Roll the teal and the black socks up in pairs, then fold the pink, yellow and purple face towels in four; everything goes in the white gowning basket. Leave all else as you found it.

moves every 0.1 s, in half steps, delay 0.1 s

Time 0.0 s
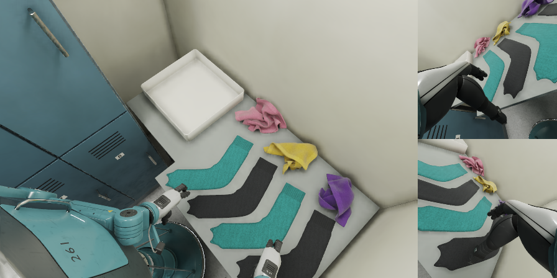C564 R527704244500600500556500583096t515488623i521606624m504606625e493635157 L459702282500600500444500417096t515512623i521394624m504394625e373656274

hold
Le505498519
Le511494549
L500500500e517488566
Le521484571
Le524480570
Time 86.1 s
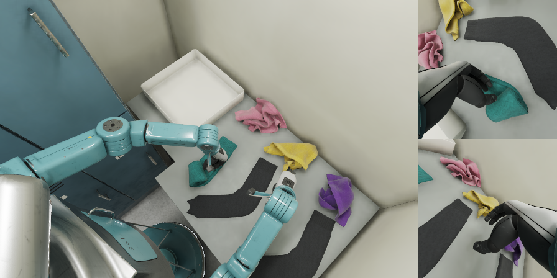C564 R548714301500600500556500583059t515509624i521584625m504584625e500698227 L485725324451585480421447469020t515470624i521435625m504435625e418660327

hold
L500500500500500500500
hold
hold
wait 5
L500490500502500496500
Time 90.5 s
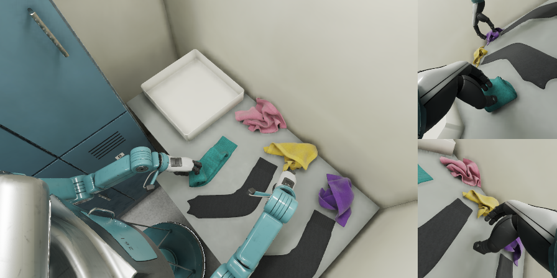C564 R548714301500600500556500583059t515509624i521584625m504584625e500698227 L467725318519598503403519483023t515472624i521434625m504434625e369705296

L500514500502500496500
L498520499502500495500
L498526499501500492500
L498526499501500492500
L498524499501500492500
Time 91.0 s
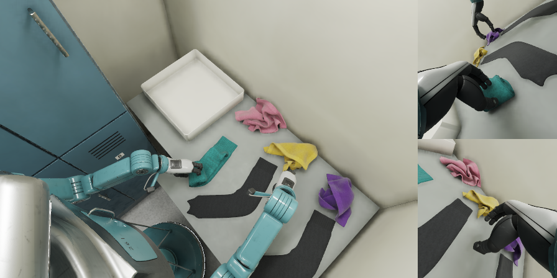C564 R548714301500600500556500583059t515509624i521584625m504584625e500698227 L467729318523597504404524483035t515478624i521428625m504428625e365705296

L498522499501500492500
L500516500
L500512500502500496500
hold
hold
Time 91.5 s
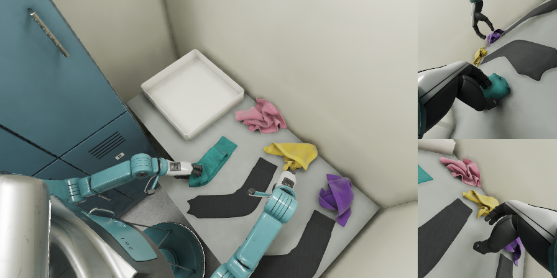C564 R548714301500600500556500583059t515509624i521584625m504584625e500698227 L467734318529596505406529484035t515478624i521428625m504428625e362705294

hold
hold
Li501499500
L500502500
Lm500499500
hold
Lm500499501
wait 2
Li500501500
L502502501t500496500i500504500m500505499
Lm500506499
Li500504500
Lt500497500i500505500m500505500
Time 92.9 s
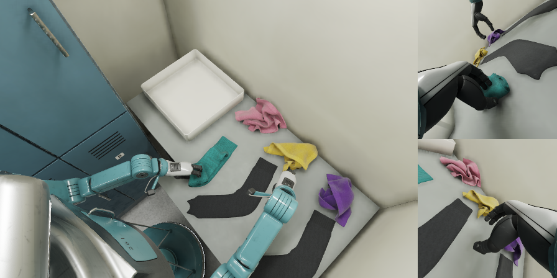C564 R548714301500600500556500583059t515509624i521584625m504584625e500698227 L468734318529595506406530484030t515476624i522430625m504430625e362705294

L500502500t500497500
Lt500497500i500505500m500505500
Lt500497500i500505500m500505500
L500504500t500496500i500505500m500505500
Li500506500m500506500
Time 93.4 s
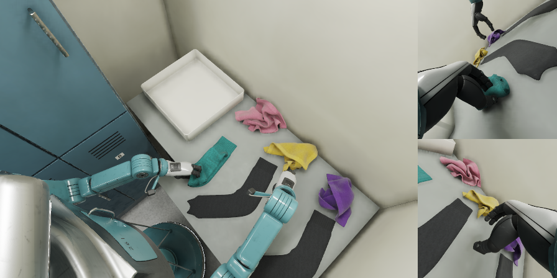C564 R548714301500600500556500583059t515509624i521584625m504584625e500698227 L468734318529595506406530484020t515472624i521436626m504436626e362705294

Lt500496500i500506499m500506499
L498502499t500496500i500507499m500506499
Lt500496500i500507499m500506499
Lt500495500m500506500
Lt500494500i499506500m500506500
